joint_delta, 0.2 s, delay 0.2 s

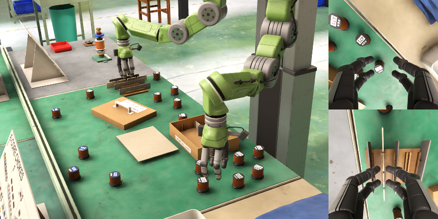R joints 52 5 40 55 137 123 -5, 370 -561 63, 0 0 -100, -1 100 0, 11, tips 18 -14 146, 18 14 146, -18 14 147, -18 -14 147. L joints 30 -5 49 63 130 135 -37, 455 411 98, 0 0 -100, 73 68 0, 43, tips 18 30 147, 18 -29 146, -18 -29 146, -18 29 146. Torso joints 777. Base. Camera 999 1290 779, -37 -83 -43, -90 43 -5

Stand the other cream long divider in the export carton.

R501511462495529450529501t500500500i500501500m500501500r500500500 L500500500500500500500501t500500500i500500500m500500500r500500500
